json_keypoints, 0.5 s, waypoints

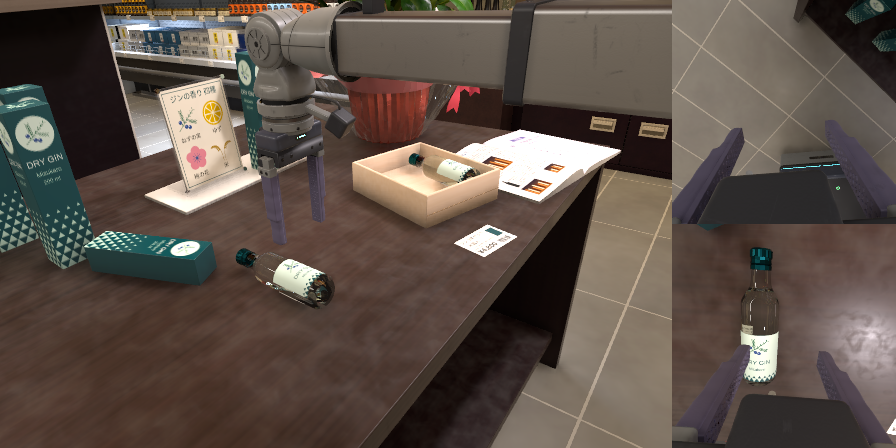R 571 -672 95, -1 0 -100, -73 -69 0, 66. L 793 170 96, 0 0 -100, 0 -100 0, 80. Camera 563 -99 397, -7 -88 -47, -99 10 -5
{"right": {"points": [571.3, -671.6, 215.4, 601.8, -642.0, 95.2, 539.4, -701.2, 95.6]}, "left": {"points": [793.4, 169.3, 215.8, 793.2, 119.5, 95.7, 793.2, 219.5, 95.9]}}

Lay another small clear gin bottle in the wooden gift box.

{"right": {"points": [595.6, -650.3, 215.9, 626.2, -620.4, 95.8, 564.0, -679.9, 95.9]}, "left": {"points": [793.2, 169.1, 216.3, 793.1, 119.2, 96.2, 793.1, 219.2, 96.4]}}
